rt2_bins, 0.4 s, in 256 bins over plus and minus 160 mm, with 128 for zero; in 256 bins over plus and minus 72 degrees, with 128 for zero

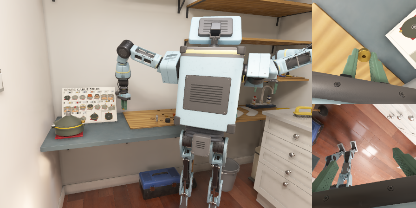R 326 -348 1117, 0 0 -100, 0 -100 0, 110. L 70 663 926, -1 -1 -100, 34 94 -1, 23. Base. Camera -1239 -135 1359, 90 36 -25, 38 -93 3

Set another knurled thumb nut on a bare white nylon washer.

0 128 128 128 128 128 128 0 98 185 132 128 128 157 227 128 128 128
